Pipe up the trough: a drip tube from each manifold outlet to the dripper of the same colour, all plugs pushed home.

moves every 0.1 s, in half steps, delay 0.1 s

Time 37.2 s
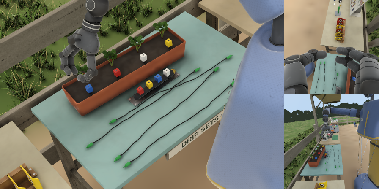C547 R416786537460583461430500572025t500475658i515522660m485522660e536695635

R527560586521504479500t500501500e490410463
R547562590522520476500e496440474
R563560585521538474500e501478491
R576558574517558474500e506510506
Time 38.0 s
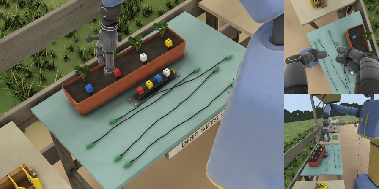C547 R439809571480598495484502599024t500476659i515522660m485523661e538678630

R568540548500584479500e506522513
R565536546496584482500e516530518
R565536546495584485500e527538525
R565536545494586487500e536542528
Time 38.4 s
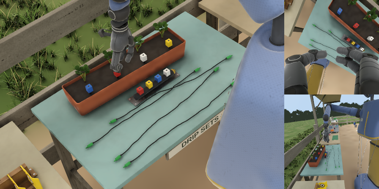C547 R453818583493600502544501590024t500476659i515522660m485523661e540682633

R560534544494584489500e546542532
R558532543494584494500e554542531
R558530543494584495500
R559530540497586497500
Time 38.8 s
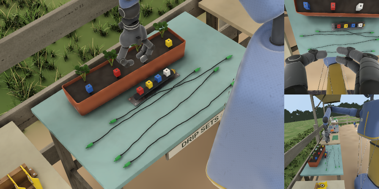C547 R466825593500600499588501548024t500476659i515522660m485523661e550690639

R557532541499586498500
R554530539500584500500e569538524
R555530541500584500500
R556528539500586500500
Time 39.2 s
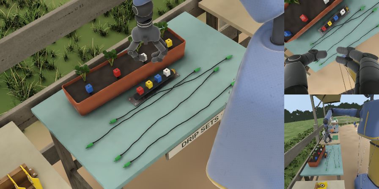C547 R478832602499600498599500488024t500476659i515522660m485523661e564699645

R556528539500586500500e571538517
R554528539500586500500e569532514
R554528539500586500500e566534510
R554530539499586498500e571538511
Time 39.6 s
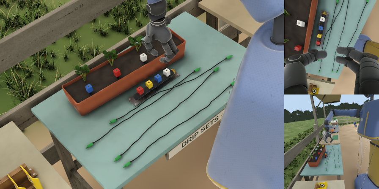C547 R489839611498600499573500432024t500476659i515522660m485523661e579705649

R554528539499586498500e568534508
R554528539500584500500e566532504
R554528537500584500500e566532502
R556530539500586500500e565532500
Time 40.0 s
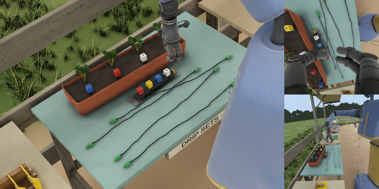C547 R501846620498600499520500402024t500476659i515522660m485523661e593712651

R554530539502586499500e561528500
R557530541500586500500e564532496
R557530541500584500500e568532495
R558530543500584500500e561528493
